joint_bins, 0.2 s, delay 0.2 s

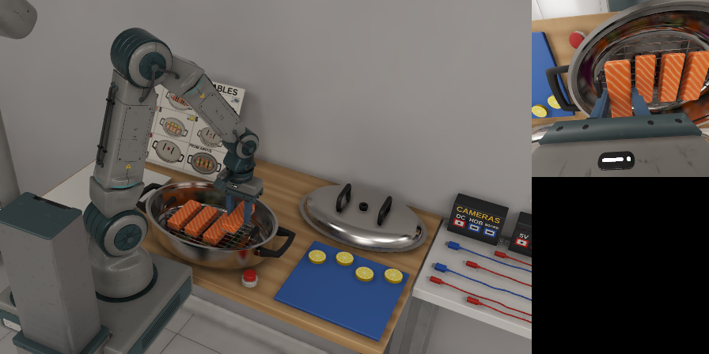R joints 27 9 -3 135 1 36 -28, 348 -165 115, 0 0 -100, 5 100 0, 38. Torso joints 560. Base. Camera -764 -697 1067, 77 32 -56, 41 -91 4

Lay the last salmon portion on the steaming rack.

127 140 128 130 128 115 130 78 128 128 128 128
